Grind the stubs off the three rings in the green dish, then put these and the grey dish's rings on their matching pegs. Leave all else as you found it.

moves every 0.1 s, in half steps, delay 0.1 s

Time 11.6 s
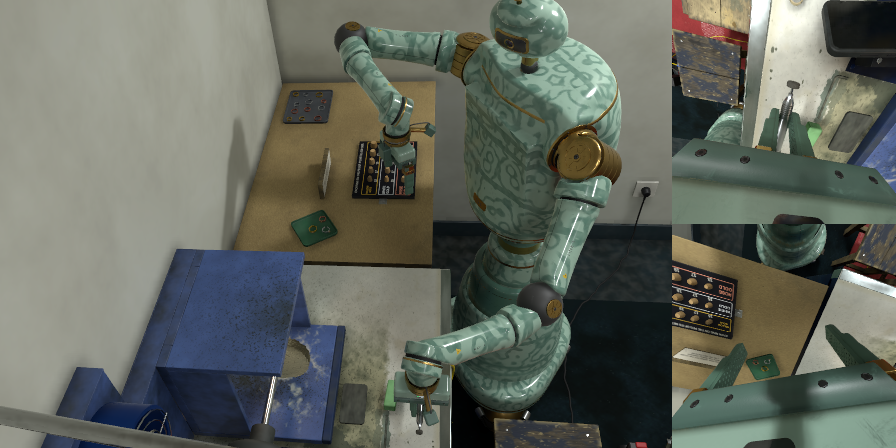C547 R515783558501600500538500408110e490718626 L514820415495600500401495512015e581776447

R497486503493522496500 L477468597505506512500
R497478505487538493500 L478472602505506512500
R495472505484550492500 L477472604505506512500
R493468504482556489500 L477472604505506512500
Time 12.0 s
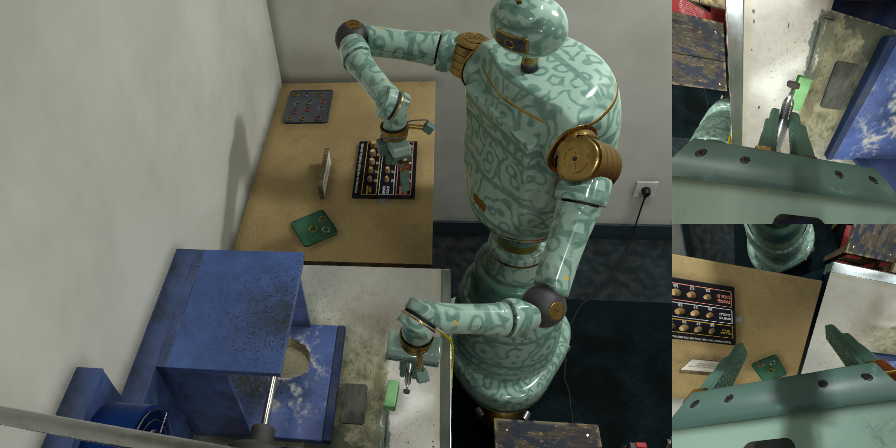C547 R514780558504600495522494403110e490719631 L509812435486599503402486516015e584781450

R490468506480560489500 L478472602505506512500e490516522
R488470507481562487500 L478472600505506512500e485516525
R487470509481562485493 L480472602505506512500e483514525
R487474511482560481500 L478472602505506512500e479510526
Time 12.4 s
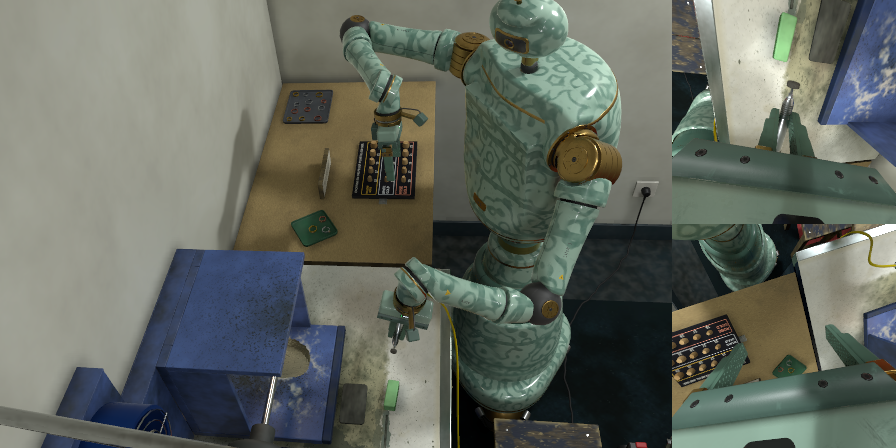C547 R511772560507597476469479407110e495724646 L504805460476597506405475521015e581785456

R484480512483558477484 L478472600505506512500e476508529
R481484516485556471500 L478470600505506512500e473508532
R481488518485554469489 L478470600505506512500e471508534
R478494519486554467500 L479472598505506514500e470506538
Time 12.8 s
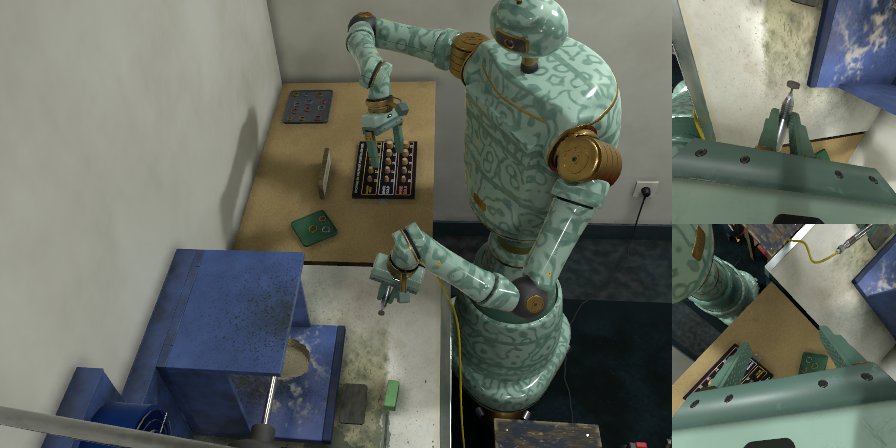C547 R508768563511591461429480433083e501729658 L499799482468594511409466524015e575786463

R476496521484552465489 L481472598503506513500e468506543
R476496521484552465500 L481470598503506511500e465504547
R476496521485552463489 L479470598505506512500e464502551
R476496521485552463500 L479470598505506514500e468500554
